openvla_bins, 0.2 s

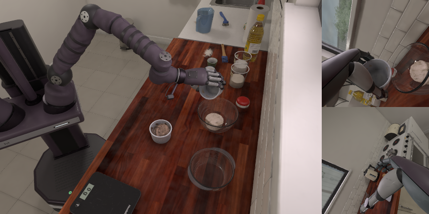R -556 9 641, 100 -1 1, 1 84 -54, 114, tips 15 -24 137, 21 109 141, 4 109 141, -13 110 136, -28 111 118. L 217 -81 978, 64 24 73, -76 11 64, 91, tips 15 9 141, 21 -96 141, 4 -97 141, -13 -93 136, -28 -98 121. Camera 837, -5 -68 -73

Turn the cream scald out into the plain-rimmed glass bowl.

128 128 128 128 128 128 255 128 128 128 128 128 128 128 128 128 128 128 128 128 128 128 112 130 129 102 115 123 169 129 127 129 128 128 128 128 127 128 128 128 128 128 128 128
